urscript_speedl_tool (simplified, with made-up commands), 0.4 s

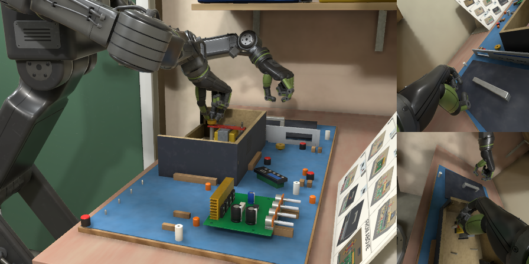R 29 300 1117, 0 100 1, 70 -1 71, 0, tips 26 50 119, 23 60 125, 6 63 125, -10 43 58, -21 41 52. L 245 304 1308, 11 98 -13, -67 17 72, 11, tips 18 -28 106, 18 -66 108, 6 -43 74, -10 -40 66, -22 -39 60. Base. Camera 390, 0 29 96, 100 1 0

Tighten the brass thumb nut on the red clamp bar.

right: speedl(in_tool([-0.001, -0.001, 0.000, 0.00, 0.00, 0.00]), a=5)
right: rq_move(163)
right: set_thumb([-0.013, -0.056, 0.008])
right: set_index([0.001, 0.019, 0.005])
right: set_middle([0.000, 0.016, 0.005])
right: set_ring([0.000, -0.003, 0.013])
right: set_little([0.000, -0.003, 0.010])
left: speedl(in_tool([0.001, -0.001, 0.000, 0.00, 0.00, 0.00]), a=5)
left: rq_move(225)
left: set_thumb([0.000, 0.000, 0.000])
left: set_index([0.000, 0.000, 0.000])
left: set_middle([0.000, 0.000, 0.000])
left: set_ring([0.000, 0.000, 0.000])
left: set_little([0.000, 0.000, 0.000])
set_base([0.000, 0.000, -0.002])
